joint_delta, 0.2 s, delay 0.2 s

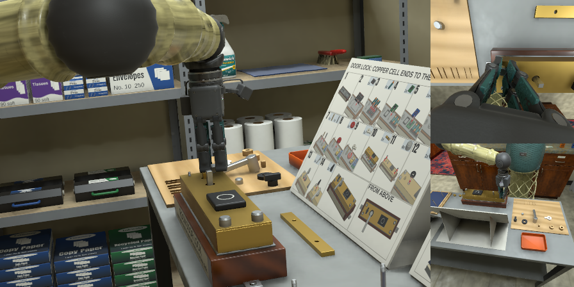R joints 96 41 82 117 -88 -85 87, 639 -85 105, 1 0 -100, -21 -98 0, 13. Torso joints 640. Camera 510 -1206 381, 12 97 -21, 99 -14 -8

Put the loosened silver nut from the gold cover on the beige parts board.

R490499508500495493025487 T503
